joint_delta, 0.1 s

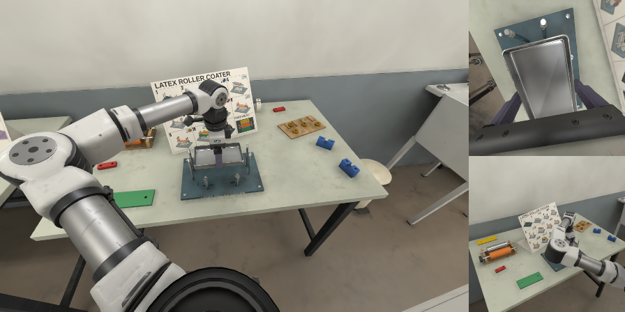R joints -43 104 90 105 77 86 36, 720 -92 116, 0 0 -100, 99 -14 0, 100. Torso joints 606. Base. Head -15 45. Camera 249 -22 579, 68 -19 -71, -26 -96 0

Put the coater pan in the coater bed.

R500497504502504496499494 B500500500
